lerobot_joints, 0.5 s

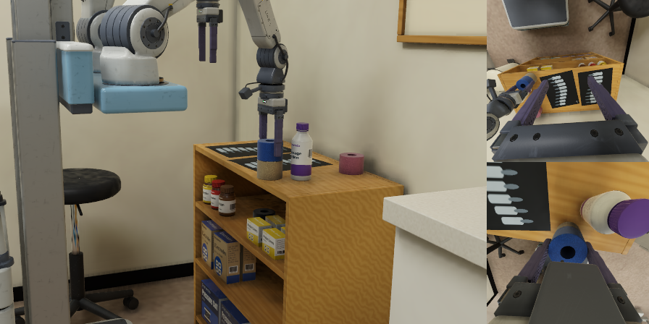R joints -27 50 101 0 29 22, 680 16 277, 0 0 -100, 7 -100 0, 67. L joints 11 4 124 0 52 -10, 584 242 507, 0 0 -100, 0 100 0, 80. Torso joints 655. Camera 3 -1406 580, 38 90 -21, 92 -39 1
{"right_j1.pos": -26.6, "right_j2.pos": 50.3, "right_j3.pos": 100.8, "right_j4.pos": 0.1, "right_j5.pos": 28.8, "right_j6.pos": 22.5, "right_grip.pos": 84, "left_j1.pos": 10.5, "left_j2.pos": 3.8, "left_j3.pos": 124.0, "left_j4.pos": -0.1, "left_j5.pos": 52.1, "left_j6.pos": -10.4, "left_grip.pos": 100, "t1.pos": 655.4}

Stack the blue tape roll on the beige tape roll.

{"right_j1.pos": -26.6, "right_j2.pos": 48.5, "right_j3.pos": 101.1, "right_j4.pos": 0.1, "right_j5.pos": 30.3, "right_j6.pos": 22.5, "right_grip.pos": 100, "left_j1.pos": 10.6, "left_j2.pos": 3.8, "left_j3.pos": 124.1, "left_j4.pos": -0.1, "left_j5.pos": 52.1, "left_j6.pos": -10.4, "left_grip.pos": 100, "t1.pos": 655.5}
